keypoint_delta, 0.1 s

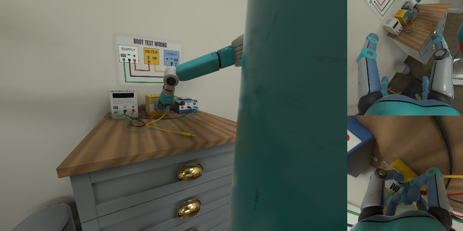R -54 116 655, -21 78 59, -94 0 -34, 6, tips 0 -12 112, 16 0 71, 0 7 111, 4 0 71. L -328 -272 -38, 20 55 81, 97 -23 -8, 126, tips 0 73 123, 73 0 123, 0 -73 123, -73 0 123. Base. Head -58 13. Camera 156, 0 23 97, 100 0 0

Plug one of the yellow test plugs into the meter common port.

R497501509494500498505500502t500515488i559500551m500480482r509500495 L499500501501501501501501501 B500500500 E500500
